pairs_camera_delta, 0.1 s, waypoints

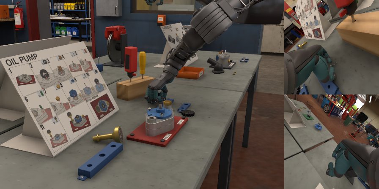R 71 -517 1812, -1 96 29, -100 -3 4, 13, tips 17 27 107, 17 67 108, 6 43 74, -10 41 66. L 60 40 1315, -1 96 29, 81 -16 56, 8, tips 17 -30 106, 18 -63 108, 6 -43 74, -10 -40 66. Base. Camera 417, 1 -96 -29

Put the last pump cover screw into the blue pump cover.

R: position x=+0 y=+0 z=+0 | L: position x=+0 y=+4 z=+1 rotation rx=+0.0 ry=-0.5 rz=-0.1 grip=+1 thumb thumb_x=+0 thumb_y=+0 thumb_z=+0 index index_x=+1 index_y=+1 index_z=+0 middle middle_x=+0 middle_y=+0 middle_z=+0 ring ring_x=+0 ring_y=+0 ring_z=-1
